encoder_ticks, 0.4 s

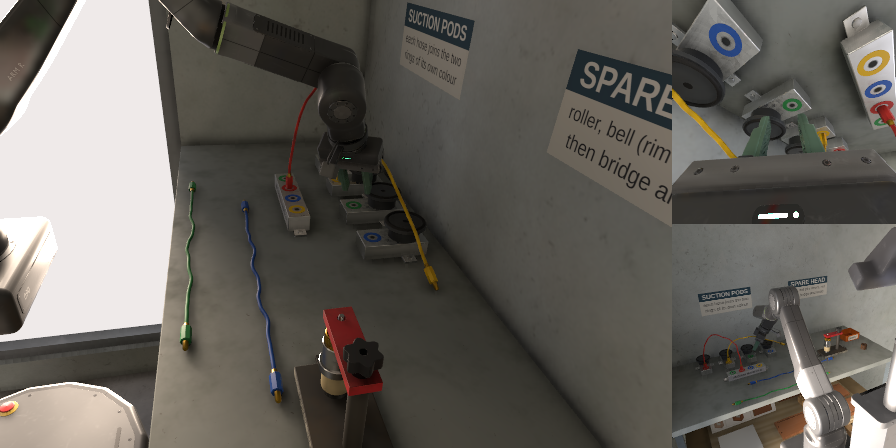R joints 2 54 53 27 58 -72, 765 -4 93, 30 37 -88, -84 54 -6, 35. Torso joints 464. Base. Camera 497 -794 483, 24 83 -50, 97 -25 6
2076,2667,2653,2353,2705,1226,35,464,0,0,2048

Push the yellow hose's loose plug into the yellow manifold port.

2106,2659,2647,2199,2699,1158,35,464,0,0,2048
